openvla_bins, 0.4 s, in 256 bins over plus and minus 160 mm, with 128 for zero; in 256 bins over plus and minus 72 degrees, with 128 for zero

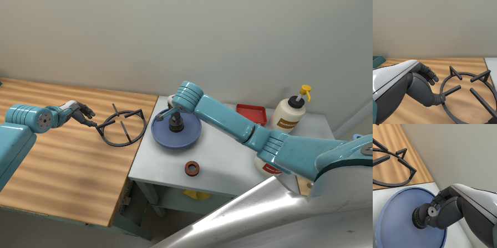R -41 -25 668, 1 61 79, -30 -75 59, 26, tips 15 26 124, 24 67 125, 6 67 125. L -355 -18 641, 37 39 85, 51 68 -53, 37, tips 15 -21 124, 21 -72 125, 4 -73 125. Base. Head -28 52. Camera 607, 0 -62 -79

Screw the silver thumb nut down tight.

128 128 128 128 77 62 67 128 128 128 128 128 128 128 129 128 128 128 128 128 128 128 96 128 128 128 128 128 128 128 128 128 128 128 128 128 128
